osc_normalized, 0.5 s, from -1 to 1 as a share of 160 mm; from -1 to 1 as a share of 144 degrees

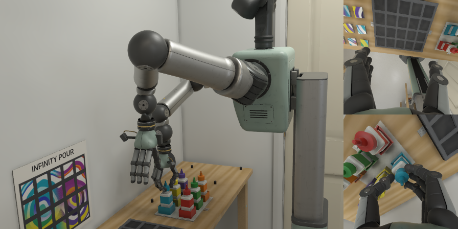R 466 -31 945, -1 1 -100, 66 75 0, 31, tips 0 -23 145, 23 17 145, 0 26 147, -23 16 145. L 392 275 1125, 0 0 -100, 0 -100 0, 126, tips 0 76 145, 23 -74 147, 0 -74 147, -23 -74 147. Base. Camera -159 1394 1575, 37 -91 -20, -93 -37 -4

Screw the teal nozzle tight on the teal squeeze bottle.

[0.010, 0.003, 0.003, 0.004, -0.004, 0.422, 0.37, 0.000, -0.041, -0.001, 0.000, 0.053, 0.007, 0.000, 0.008, -0.005, 0.000, 0.066, 0.006, 0.000, 0.000, 0.000, 0.000, 0.000, 0.000, -1.00, 0.000, 0.000, 0.000, 0.000, 0.000, 0.000, 0.000, 0.000, 0.000, 0.000, 0.000, 0.000, 0.000, 0.000, 0.000]
